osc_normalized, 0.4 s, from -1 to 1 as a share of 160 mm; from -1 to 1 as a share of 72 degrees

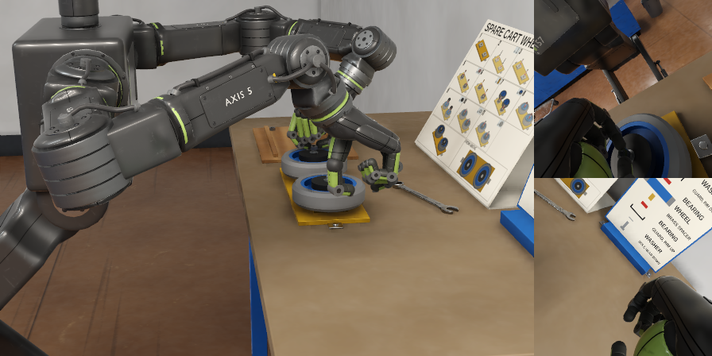R 425 -365 120, -1 0 -100, 96 27 0, 13, tips 18 27 107, 17 67 107, 7 43 74, -10 40 66, -22 39 59. L 423 97 51, -4 -1 -100, 99 16 -4, 2, tips 18 -34 106, 19 -58 108, 6 -45 62, -10 -43 55, -22 -42 51. Base. Camera 200 -1459 508, 8 95 -31, 100 -9 -2

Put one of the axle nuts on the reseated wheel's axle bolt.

[-0.002, -0.002, 0.000, 0.000, 0.000, 0.000, 0.72, 0.000, 0.000, 0.000, 0.000, 0.000, 0.000, 0.000, 0.000, 0.000, 0.000, 0.000, 0.000, 0.000, 0.000, 0.000, -0.011, 0.005, 0.003, -0.004, 0.003, -0.478, 1.00, 0.000, 0.000, 0.000, -0.001, 0.007, -0.003, 0.000, 0.000, 0.000, 0.000, 0.000, 0.000, 0.000, 0.000, 0.000, 0.000, 0.000, 0.000]
